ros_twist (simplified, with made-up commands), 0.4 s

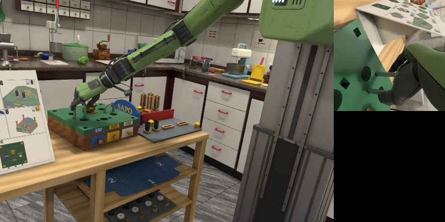R 370 -600 922, 11 -61 -78, 99 17 0, 28, tips 15 18 124, 15 76 125, 7 45 63, -10 43 56. Base. Camera 729 338 1225, -62 -74 -28, -78 61 12

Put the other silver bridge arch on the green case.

twist: {linear: {x: -0.003, y: -0.002, z: -0.009}, angular: {x: -0.02, y: 0.02, z: 0.02}}
gripper: {position: 0.012}
thumb: {thumb_x: 0.000, thumb_y: 0.000, thumb_z: 0.000}
index: {index_x: 0.000, index_y: 0.000, index_z: 0.000}
middle: {middle_x: 0.000, middle_y: 0.000, middle_z: 0.000}
ring: {ring_x: 0.000, ring_y: 0.000, ring_z: 0.000}
cmd_vel: {linear: {x: 0.000, y: 0.000}, angular: {z: 0.000}}
